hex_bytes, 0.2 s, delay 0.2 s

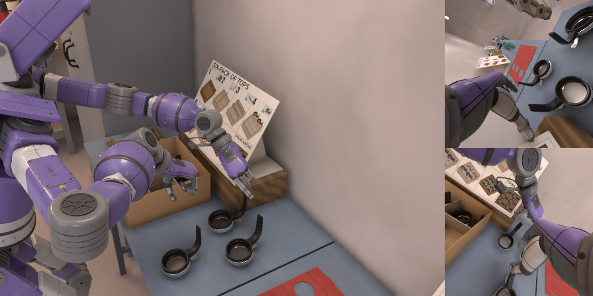R -106 671 821, 0 100 0, 89 0 46, 23, tips 15 21 124, 15 74 126, 6 43 74, -10 40 66. L 70 714 915, 46 88 14, -31 0 95, 64, tips 16 7 123, 16 -100 125, 6 -43 74, -10 -40 66. Base. Camera 859, 0 54 84, 100 0 0

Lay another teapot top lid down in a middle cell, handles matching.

800800800800800800C1E8008008008008008008008008008008008008637F78B78008008008BC80080080080385E805800800800800800800800800800
